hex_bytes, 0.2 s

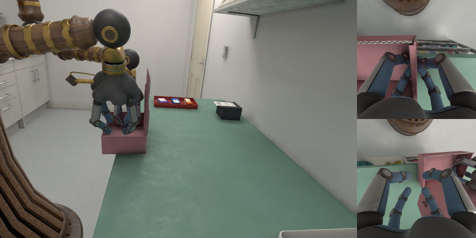R -163 265 608, -5 95 31, 60 -22 77, 51, tips 0 -35 179, 35 0 179, 0 35 179, -35 0 179. L -194 384 893, -1 100 0, -81 -1 59, 13, tips 0 13 173, 22 -1 174, 2 -19 173, -10 2 171. Base. Camera 1266, 3 36 93, 100 -9 0

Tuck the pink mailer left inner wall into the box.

800800800800800800BC98008008008008008008008008008008008007A07AB7F9800800800FFF800800800800800800800800800800800800800800800
